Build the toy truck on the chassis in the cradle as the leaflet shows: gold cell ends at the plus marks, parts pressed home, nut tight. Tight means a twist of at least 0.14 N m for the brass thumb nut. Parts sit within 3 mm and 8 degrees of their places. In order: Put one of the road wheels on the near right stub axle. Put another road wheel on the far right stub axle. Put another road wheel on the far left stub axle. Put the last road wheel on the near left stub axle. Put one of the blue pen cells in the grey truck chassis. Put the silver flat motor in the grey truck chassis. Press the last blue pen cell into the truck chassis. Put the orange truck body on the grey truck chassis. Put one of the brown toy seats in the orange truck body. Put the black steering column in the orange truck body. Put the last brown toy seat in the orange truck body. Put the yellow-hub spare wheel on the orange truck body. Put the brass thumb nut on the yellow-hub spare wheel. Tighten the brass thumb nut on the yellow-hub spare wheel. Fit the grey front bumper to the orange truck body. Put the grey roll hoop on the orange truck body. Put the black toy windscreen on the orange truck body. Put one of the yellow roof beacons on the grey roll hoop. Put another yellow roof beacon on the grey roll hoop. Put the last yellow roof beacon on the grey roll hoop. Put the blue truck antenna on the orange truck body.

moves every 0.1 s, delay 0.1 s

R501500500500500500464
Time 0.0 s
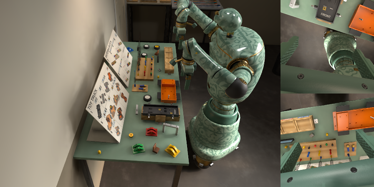C541 R560677581501600500503500400110e577633649 L558683486499600501497499600110e602649432

R496504509500506501500 L501499500
R490511524501515503500 L501499500
R484517538502524505500
R481521545502531507500
R480522547501535508500
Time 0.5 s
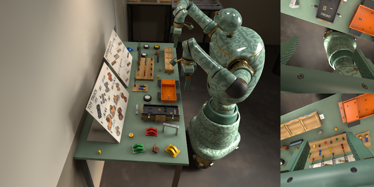C541 R554684594495600503472501404074e580638660 L558683486499600501497499600110e602649432

R481522546501536509500
R481521545500536509500
R481520543499536510500
R482519542498536511500
R483518540497535511500
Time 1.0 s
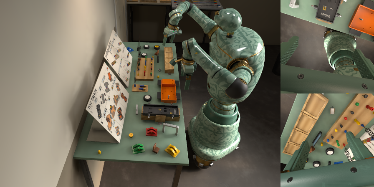C541 R544696617482598509420491441074e588648675 L558683486499600501497499600110e602649432

R483517539496535511500
R483518539496535511500
R483518539495535512500
R484517538494534513500
R484516538493534514500
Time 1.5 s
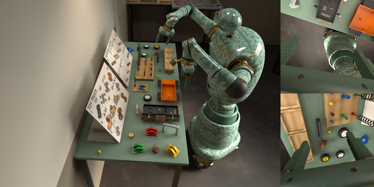C541 R536705635472595515404472495074e595656682 L558683486499600501497499600110e602649432

R484516538492534514500
R483517538491533514500
R483517538490532515500
R483517538489532515500
R484517538488532515500
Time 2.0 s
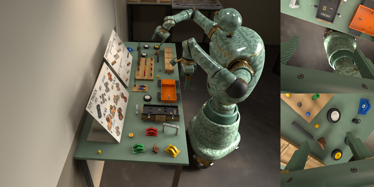C541 R528714655460589521428455553074e604667689 L558683486499600501497499600110e602649432

R483517539488531516500
R483517540487531517500
R482518541486530517500
R482518541485529517500
R481520543484529517500
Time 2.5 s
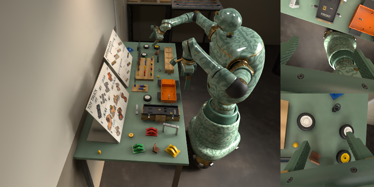C541 R519724676449582527483460590074e611673692 L558683486499600501497499600110e602649432

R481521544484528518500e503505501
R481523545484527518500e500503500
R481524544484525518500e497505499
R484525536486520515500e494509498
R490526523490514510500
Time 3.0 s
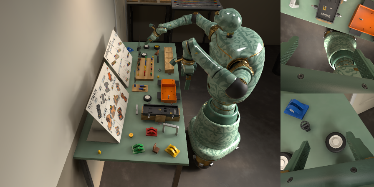C541 R509736699440573532537490592074e611677692 L558683486499600501497499600110e602649432

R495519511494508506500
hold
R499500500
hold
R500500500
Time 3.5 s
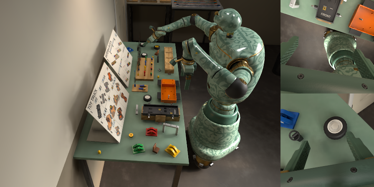C541 R507742704438571533546500589074e609679691 L558683486499600501497499600110e602650432

R496496506
R490489515501500500500
R488492517
R491504514501500500500
R496509508
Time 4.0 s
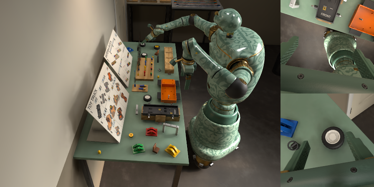C541 R503740709438571533546499589074e606679691 L558683486499600501497499600110e602650432

R499505504
hold
hold
hold
hold
R496492504
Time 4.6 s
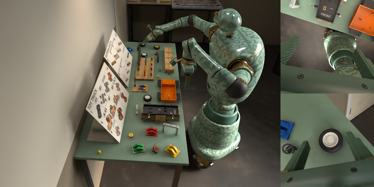C541 R503742711438571534546498589074e604680690 L558683486499600501497499600110e602650432

R493487508
R493496508
R497508505
R499509502
hold
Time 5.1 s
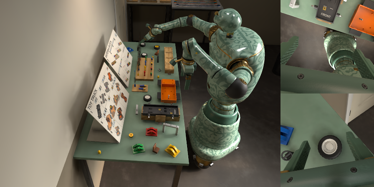C541 R500742714438571534546498589074e602680689 L558683486499600501497499600110e602650432

hold
hold
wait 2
R501508500500500499500
R501517500
R500522500
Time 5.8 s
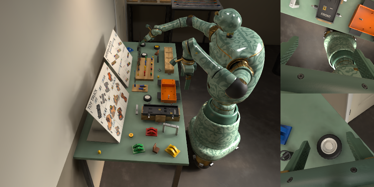C541 R500745714438571534546498589074e601681688 L558683486499600501497499600110e602650432

R500519501
R501511500
hold
hold
hold
hold
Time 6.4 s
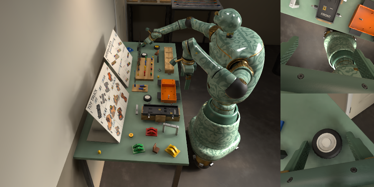C541 R500751714438571534546498589074e599684687 L558683486499600501497499600110e602650432

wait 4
R501499500500500500460
R501499500500500500460
R500499500500500500460
R500499500500500500490
R500499500500500500490
R501499500500500500490
hold
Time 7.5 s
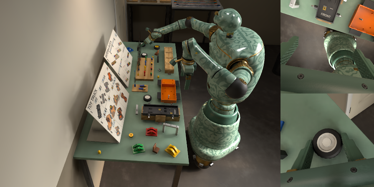C541 R500751714439571534546498589054e599684687 L558683486499600501497499600110e602650432

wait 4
R500482500
R500463499
R501448494
R503443487e512480506
R506446473497501500500
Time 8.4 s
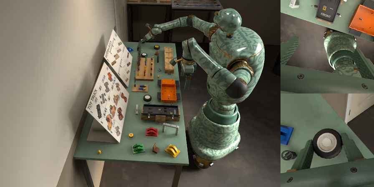C541 R500738713439571534546498589054e603680689 L558683486499600501497499600110e602650432

R509455459493502500500
R512471447489503499500
R513484440487503499500
R514495436486504498500
R515500435485504498500
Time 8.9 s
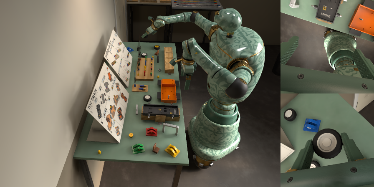C541 R505719691440575526550510586054e608674691 L558683486499600501497499600110e602649432

R515501434484504497500
R515502434483505497500e488495495
R515502433483505496500
R516502433483505496500
R516502433483506495500
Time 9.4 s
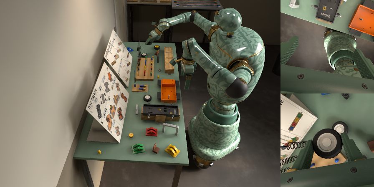C541 R512719657445583509558530576054e603672689 L558683486499600501497499600110e602649432

R516501433482506494500
R516501433482506493500e476499487
R516501433482506493500e475499485
R517501432483506493500e473501482
R517501433483506492500e472504480
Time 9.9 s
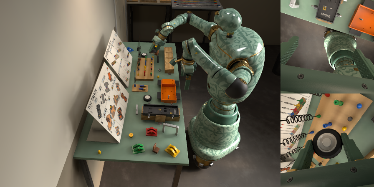C541 R520719623453588489570544557054e592672683 L558683486499600501497499600110e602649432

R517501433483507491500
R516500433483507490500
R517500433483507490500
R517499434484506490500
R517499434485506489500e473512465
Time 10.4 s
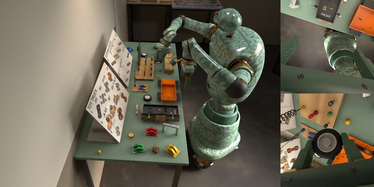C541 R529720585465588467584545531054e574677667 L558683486499600501497499600110e602649432

R517499434485506488500e475513463
R517499433485506488500e477516460
R517499434486506489500e479519458
R517499434487506489500e481519455
R517499434488506488500e485520453
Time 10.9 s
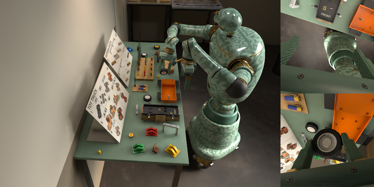C541 R537719554477584451593533513054e564683650 L558683486499600501497499600110e602649432

R517500435488505488500e489520451
R517504435489504488500e494522451
R515514440489504489500e499528454
R514525447490504489500
R510538464491504490500
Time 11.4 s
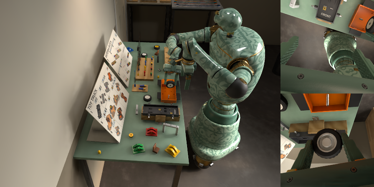C541 R545722521489577437599514500054e559694625 L558683486499600501497499600110e602649432

R504545480493504491500
R501538484495503494500
R501524482497501497500
R501511486
hold
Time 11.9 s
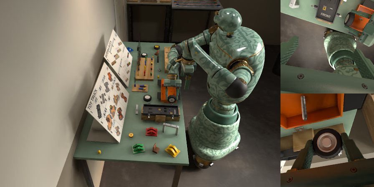C541 R547740506496571430600500495054e565710614 L558683486499600501497499600110e602649432

hold
R500500501
hold
hold
R500500498501500500500
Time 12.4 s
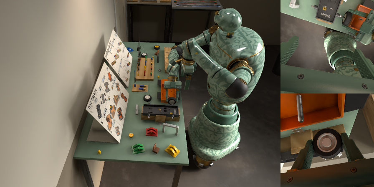C541 R547741506496571429600501495054e565710614 L558683486499600501497499600110e602649432

R499501496502499500500
R499500494
R500500494
R500499495
R501499494
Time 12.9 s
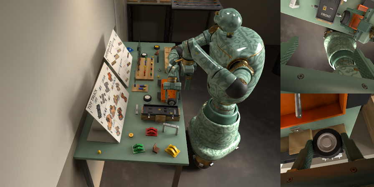C541 R547741503497572431600501496054e565709611 L558683486499600501497499600110e602649432

R500499492
R500500491
R500500490
R500500490
R500500489
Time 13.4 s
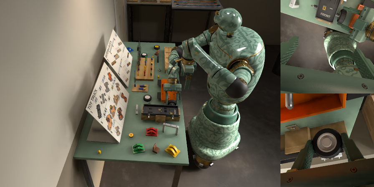C541 R547741500497572431600500495054e565709606 L558683487499600500497500600110e602649432

R500500487
R499500487
R499500488
R499500494
R500500500
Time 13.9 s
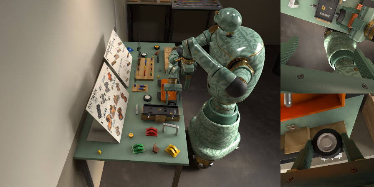C541 R547741500496573432600500495054e565708606 L558683487499600500497500600110e602649432

R500501503
R501500505
hold
hold
R501499503501500500516
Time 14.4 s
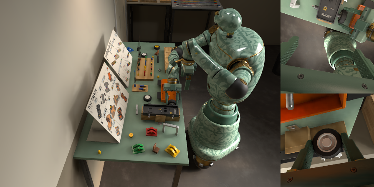C541 R547741500497572430600500496054e565710608 L558683485499600501497499600110e602649432

hold
hold
hold
hold
hold
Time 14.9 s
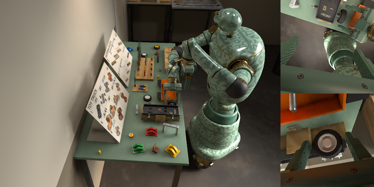C541 R547741501497572431600500496070e565709608 L558683486499600501497499600110e602649432

hold
R501483510e494490511
R501469523500500501500e490482523
R495469540502497507500
R490478553505494513500
R485488561507492516500
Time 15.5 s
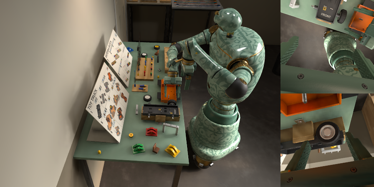C541 R546732510494573432600505497070e562703617 L558683486499600501497499600110e602649432

R483495564508491518500
R482499564509490519500
R482500564511490520500e510478552
R482501565512489520500e514476550
R482501566513488520500
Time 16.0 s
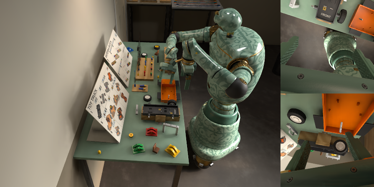C541 R537729542480578440592535516070e563694644 L558683486499600501497499600110e602649432

R482501566514488520500
R481501566516488520500
R481500566517487519500
R481500566518487518500e527481535
R482500566519487518500e529482532
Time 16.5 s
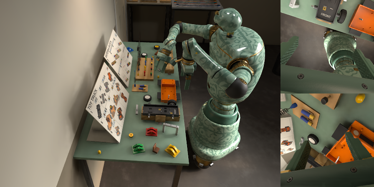C541 R528729576463581454568557546070e575684668 L558683486499600501497499600110e602649432

R482499566519487517500e530486528
R482499566520488516500e530489525
R482500566520488515500
R481499565521488514500
R482498565521489513500
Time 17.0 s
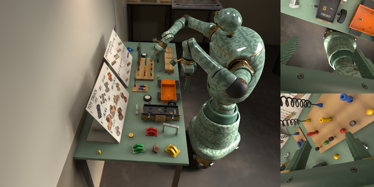C541 R518729611448580471536551578070e591677682 L558683486499600501497499600110e602649432

R482498565521489512500
R483499565521490511500
R483502564520490509500
R484506563519491508500e516498507
R485514557518492507500
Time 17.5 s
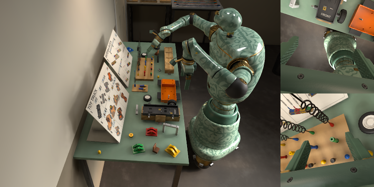C541 R509729645436576488510523597070e603677689 L558683486499600501497499600110e602649432

R488523547516494506500
R492529530512496504500
R496529514507497503500
R499518503
R500506500501500501500
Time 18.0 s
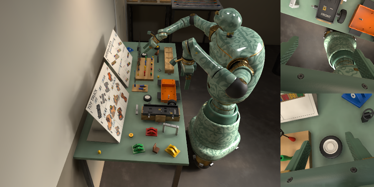C541 R503741666430572499498499600070e605679690 L558683486499600501497499600110e602649432

hold
hold
R501500499
hold
R500504500500500500504
R500513500
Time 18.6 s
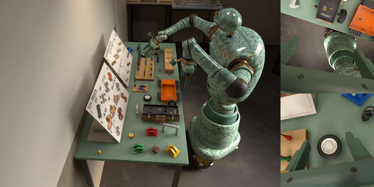C541 R503743666430571500498498600070e605680690 L558683486499600501497499600110e602649432

R500519500
R500520500
R500515500
hold
R501501500
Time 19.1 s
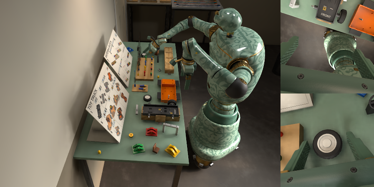C541 R503751666430571500498498600074e603683689 L558683486499600501497499600110e602649432

hold
hold
R500499500500500499460
R500499500500500499460
R500499499500500500460
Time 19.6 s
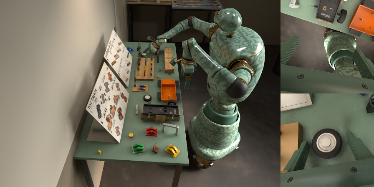C541 R503751666430571500498498600069e603683689 L558683486499600501497499600110e602649432

R501500500500500500490
R501500500500500500490
R501500500500500500490
hold
hold
